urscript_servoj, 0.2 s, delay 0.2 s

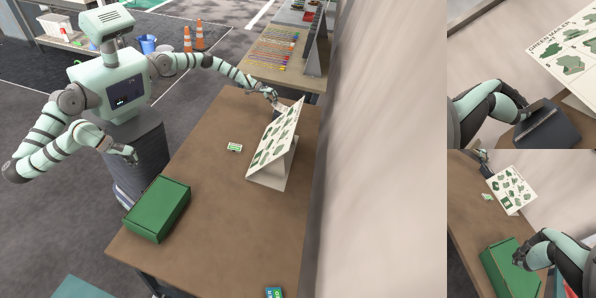R joints 30 67 -3 138 96 -90 50, 419 -213 1002, 12 9 -99, 81 57 15, 0, tips 12 34 104, 18 42 105, 4 41 105. L joints 21 80 -27 62 29 18 59, 573 644 913, 69 -5 -72, -71 -22 -67, 0, tips 13 -33 104, 18 -44 105, 4 -46 105. Torso joints 218. Base. Camera 1034 -462 1695, -41 56 -72, 78 62 4
servoj([0.5211, 1.1657, -0.0531, 2.4059, 1.6819, -1.5684, 0.8726]) # right
rq_move(255) # right
set_thumb([0.012, 0.034, 0.104]) # right
set_index([0.018, 0.042, 0.105]) # right
set_middle([0.004, 0.041, 0.105]) # right
servoj([0.3599, 1.3919, -0.4799, 1.0781, 0.5036, 0.3107, 1.0242]) # left
rq_move(255) # left
set_thumb([0.013, -0.033, 0.104]) # left
set_index([0.018, -0.044, 0.105]) # left
set_middle([0.004, -0.046, 0.105]) # left
set_torso([0.218])
set_base([0.000, 0.000, 0.0000])

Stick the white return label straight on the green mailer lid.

servoj([0.5225, 1.1650, -0.0550, 2.4050, 1.6812, -1.5688, 0.8729]) # right
set_thumb([0.013, 0.038, 0.103]) # right
set_index([0.017, 0.039, 0.104]) # right
set_middle([0.004, 0.040, 0.104]) # right
servoj([0.4557, 1.5794, -0.5932, 1.1578, 0.5304, 0.2616, 1.2000]) # left
set_thumb([0.013, -0.035, 0.104]) # left
set_middle([0.004, -0.046, 0.104]) # left
